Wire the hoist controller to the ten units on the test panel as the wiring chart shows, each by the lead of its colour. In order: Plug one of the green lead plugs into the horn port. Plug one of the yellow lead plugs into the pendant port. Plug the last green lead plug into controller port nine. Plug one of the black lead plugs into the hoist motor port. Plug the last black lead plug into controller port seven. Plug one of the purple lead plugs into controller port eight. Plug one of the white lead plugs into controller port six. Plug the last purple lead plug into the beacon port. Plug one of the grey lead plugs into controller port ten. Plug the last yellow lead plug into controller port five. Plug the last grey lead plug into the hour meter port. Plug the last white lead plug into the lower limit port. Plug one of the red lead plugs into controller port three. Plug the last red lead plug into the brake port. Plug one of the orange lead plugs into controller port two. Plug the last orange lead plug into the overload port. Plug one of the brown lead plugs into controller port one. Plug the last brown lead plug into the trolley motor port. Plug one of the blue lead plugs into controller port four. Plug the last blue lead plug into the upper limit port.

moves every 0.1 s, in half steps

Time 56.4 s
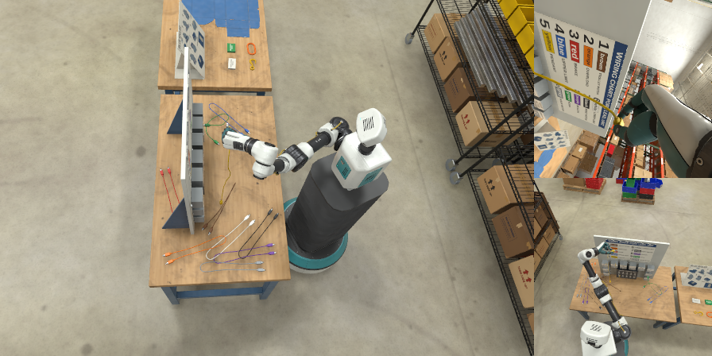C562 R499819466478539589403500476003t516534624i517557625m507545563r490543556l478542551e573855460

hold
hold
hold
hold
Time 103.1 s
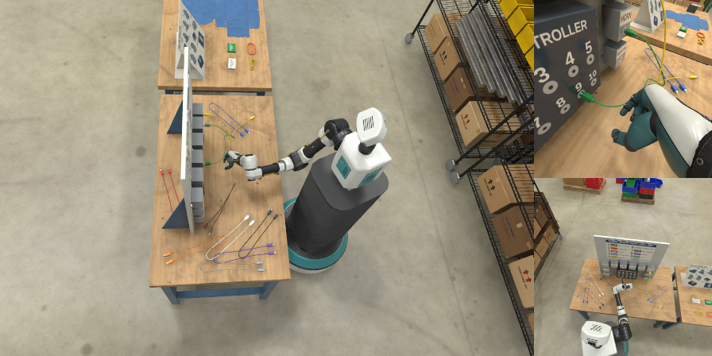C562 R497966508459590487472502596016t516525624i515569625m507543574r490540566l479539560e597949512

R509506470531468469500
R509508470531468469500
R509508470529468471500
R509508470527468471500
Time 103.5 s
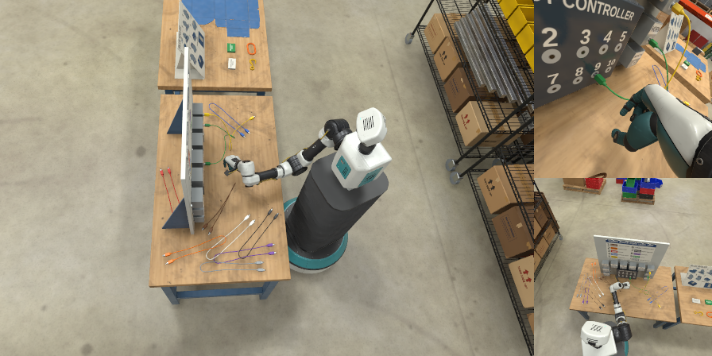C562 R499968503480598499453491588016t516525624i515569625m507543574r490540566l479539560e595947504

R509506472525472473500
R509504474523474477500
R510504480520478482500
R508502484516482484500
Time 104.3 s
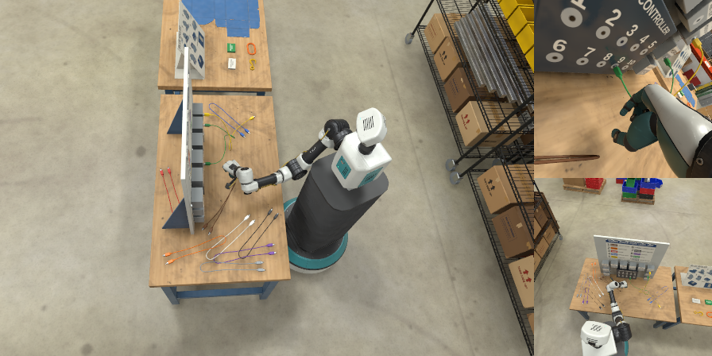C562 R502970498499598518431487571016t516525624i515569625m507543574r490540566l479539560e594945496

hold
hold
hold
B500504499
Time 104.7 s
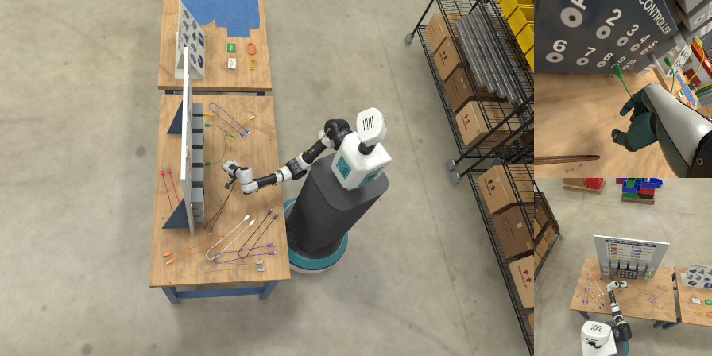C562 R502971498500598518431487571016t516525624i515569625m507543574r490540566l479539560e593945496

B499512497
B497521494
B495529492
B494537489
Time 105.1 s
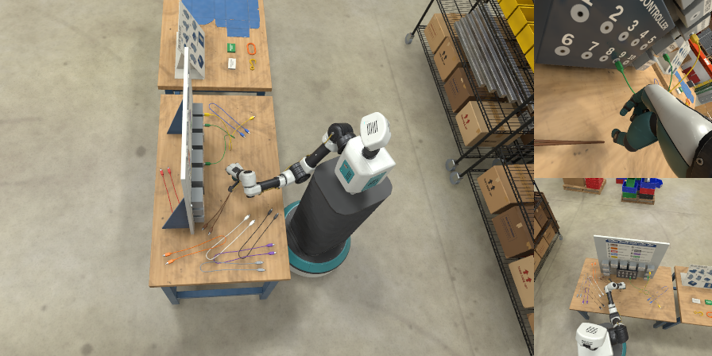C562 R506971494500598517432487572016t516525624i515569625m507543574r490540566l479539560e599945490

B494544487
B493550485
R500498500 B492555484
B492558483
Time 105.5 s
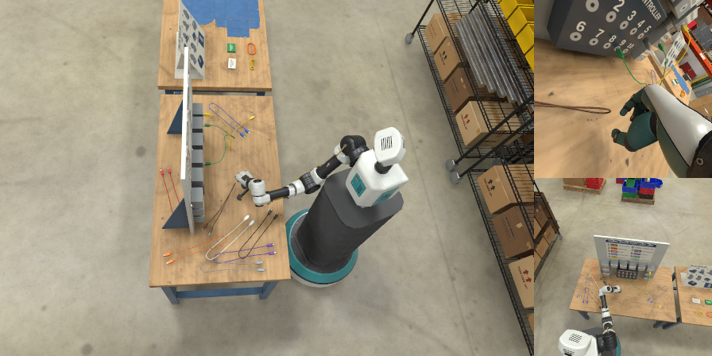C562 R521971481501598518436487576016t516525624i515569625m507543574r490540566l479539560e611945476

B492561482
B492562481
B491562482
B491562482
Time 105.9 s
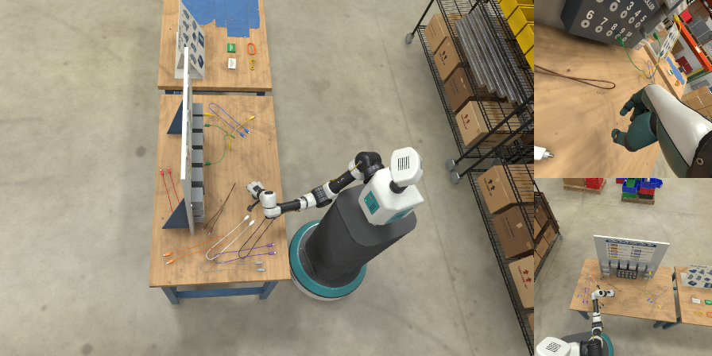C562 R537971466502598517440487579016t516525624i515569625m507543574r490540566l479539560e626945457

B492560482
B493556483
B493551485
B493545487
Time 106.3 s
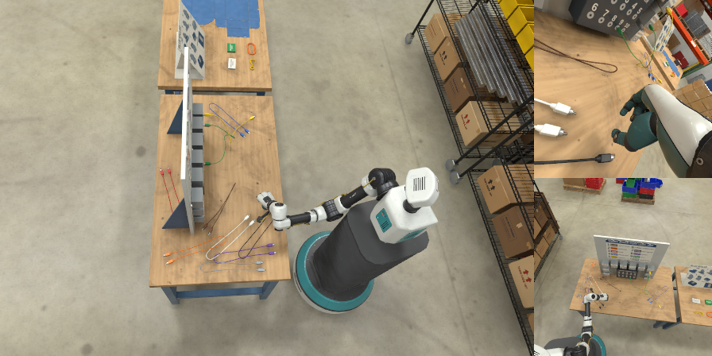C562 R550971452502598517444487582016t516525624i515569625m507543574r490540566l479539560e638945438

B494539489
B495531491
B497523493
B498514496
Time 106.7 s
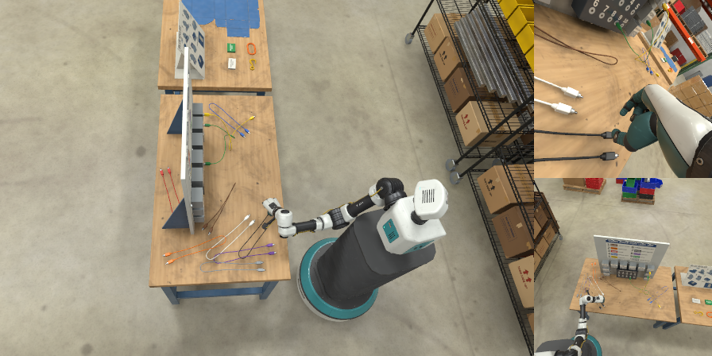C562 R556970445503598518446487583016t516525624i515569625m507543574r490540566l479539560e645945427

hold
hold
hold
R504498501506494490500 B500500500
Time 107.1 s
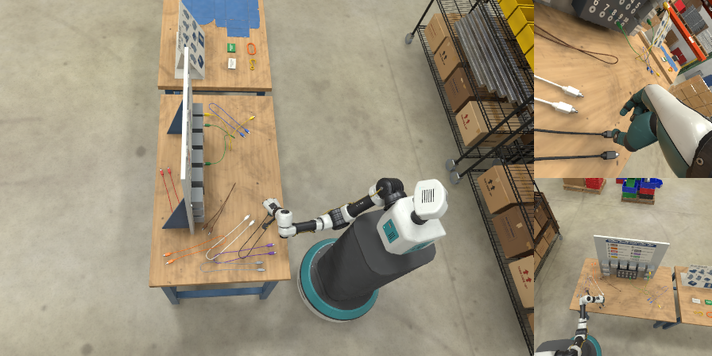C562 R556971445503598517446487583016t516525624i515569625m507543574r490540566l479539560e646945426

R505498497514486480500
R507500494519480473500
R508504498520478471500
R509506502521476467500
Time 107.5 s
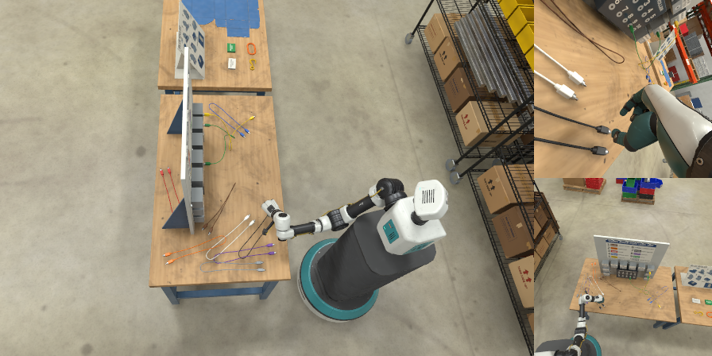C562 R558972445519593532432489573016t516525624i515569625m507543574r490540566l479539560e644943424

R507504503521476467500
R506502501519476467500
R506502499518480471500
R506502499515484476500
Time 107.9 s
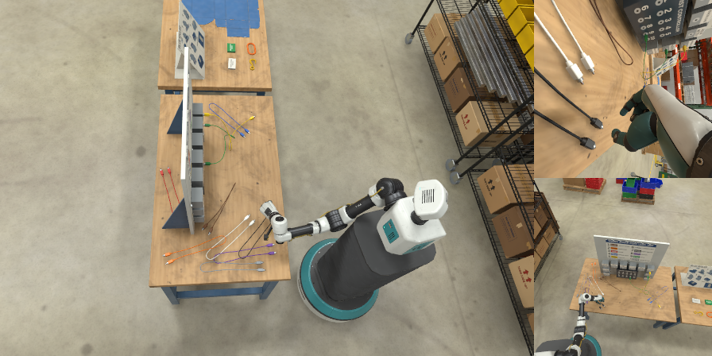C562 R559973446533581548420497560016t516525624i515569625m507543574r490540566l479539560e642942422

R506500499512486481500
R506498499506490489500
hold
R502498500500500500500
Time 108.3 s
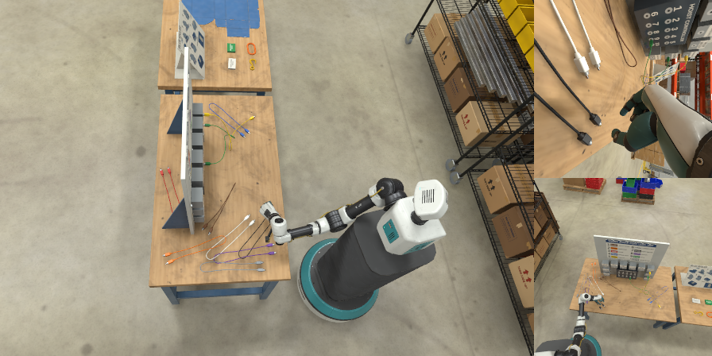C562 R560973447536577553417501555016t516525624i515569625m507543574r490540566l479539560e641941422

hold
hold
R502506500
R504518501
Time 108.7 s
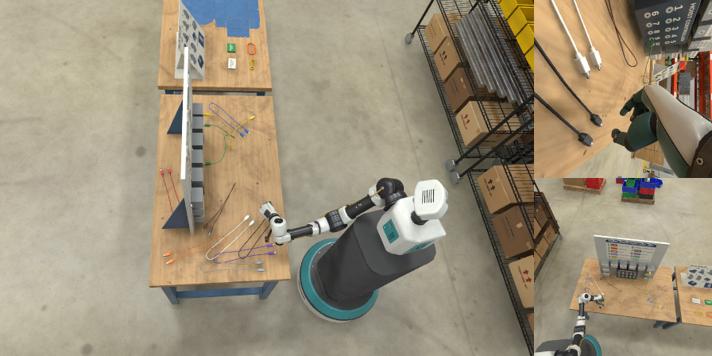C562 R560974447536577553417500555016t516525624i515569625m507543574r490540566l479539560e641941422

R505526503
R505530505502500502500
R505532505
R505532503
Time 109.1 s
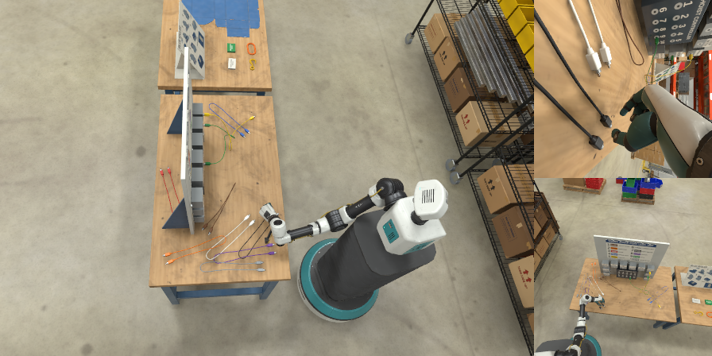C562 R561981448535576554417499555016t516525624i515569625m507543574r490540566l479539560e642942422

R502528502
R502524502
R502518502
R502514502
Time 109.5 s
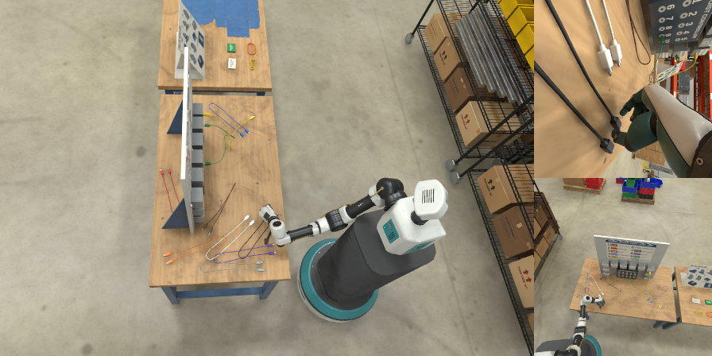C562 R561987448535576554417499555016t516525624i515569625m507543574r490540566l479539560e642942423

R502508502
hold
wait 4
R504496499
hold
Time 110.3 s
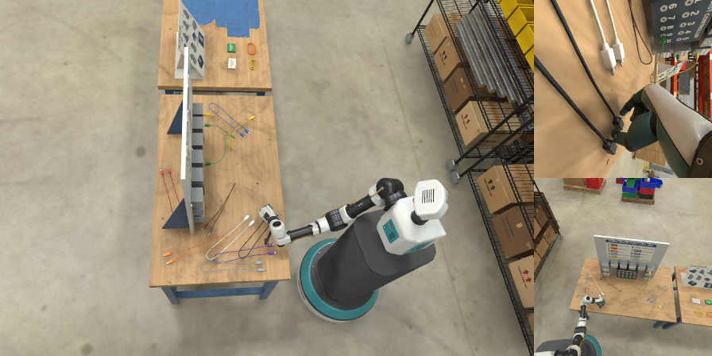C562 R561988449535576554417499555016t516525624i515569625m507543574r490540566l479539560e643942423

hold
hold
Rt499503500i500496500
hold
Ri500496500
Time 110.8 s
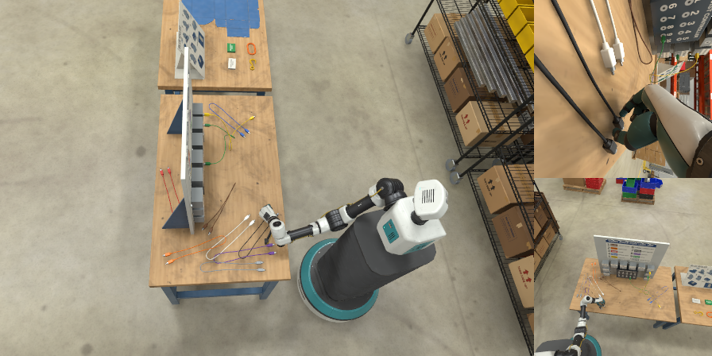C562 R561988449535576554417499555012t515528624i515565625m507543574r490540566l479539560e643942423

Rt500503500i500496500
Ri500496500
Rt500503500i500496500
Ri500496500
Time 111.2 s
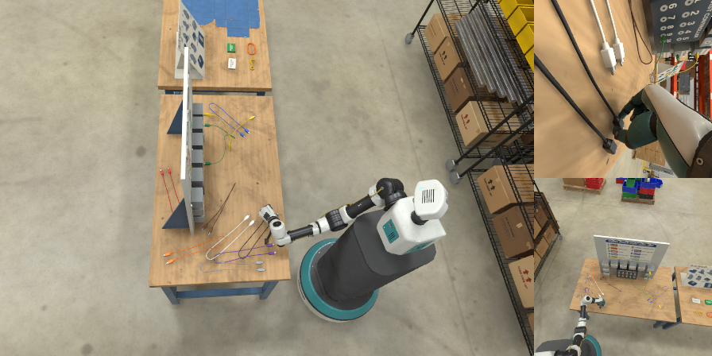C562 R561988449535576554417499555007t515531624i515561625m507543574r490540566l479539560e643942423

Rt500503500i501496500
Ri501495500
Rt500499501i500499500
Rt501504499i501494498m500500499r500500499l500500499
Rt501511497i501490496m500500497r500500497l500500497
